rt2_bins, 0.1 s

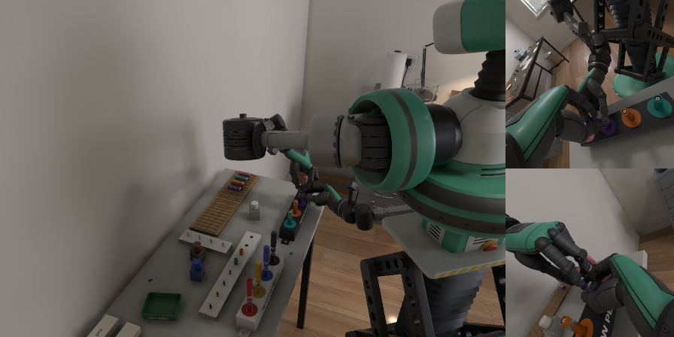R 421 196 74, 45 87 -21, 89 -46 1, 7, tips 15 35 124, 24 57 126, 4 57 125, -10 43 56, -22 42 51. L 424 199 110, -1 0 -100, 44 90 0, 9, tips 18 -35 125, 23 -57 125, 5 -61 125, -9 -42 56, -22 -42 51. Base. Camera -552 607 840, 82 -20 -54, -24 -97 0

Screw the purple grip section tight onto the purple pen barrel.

0 128 128 128 128 128 128 255 128 128 128 128 128 128 128 128 128 128 128 128 128 128 128 128 128 128 128 128 132 196 127 129 128 128 126 128 128 129 128 128 128 130 128 128 129 128 128 128
